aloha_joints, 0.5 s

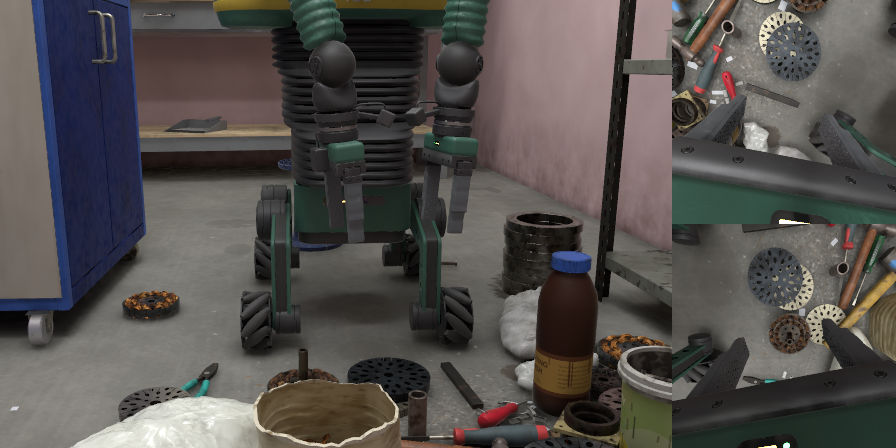R joints -6 83 16 81 -34 20 -64, 471 -38 311, -3 8 -100, 97 25 0, 90. L joints -1 78 6 99 -33 2 -40, 429 129 312, 2 -9 -100, -97 -25 0, 90. Torso joints 346. Base. Camera 1541 -115 569, -97 6 -23, 6 100 0
[-0.023, 1.353, 0.109, 1.731, -0.583, 0.039, -0.694, 0.82, -0.108, 1.450, 0.276, 1.419, -0.592, 0.344, -1.110, 0.82, 0.346, 0.000, 0.000, 0.000]

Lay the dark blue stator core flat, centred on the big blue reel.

[-0.021, 1.335, 0.112, 1.749, -0.630, 0.040, -0.646, 0.82, -0.107, 1.431, 0.276, 1.437, -0.588, 0.343, -1.109, 0.82, 0.293, 0.000, 0.000, 0.000]
